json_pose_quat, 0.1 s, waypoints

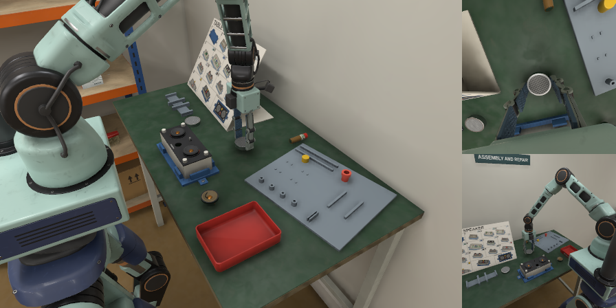R 489 217 39, 1 0 -100, 7 -100 0, 57. Base. Camera 119 -537 635, 31 72 -62, 91 -42 -3
{"arm": {"position": [0.489, 0.217, 0.039], "rotation": [0.000, 0.999, 0.036, 0.003], "gripper": 0.057}, "base": [0.000, 0.000, 0.000]}

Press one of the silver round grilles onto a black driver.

{"arm": {"position": [0.426, 0.208, 0.103], "rotation": [-0.002, 0.999, 0.036, 0.006], "gripper": 0.047}}
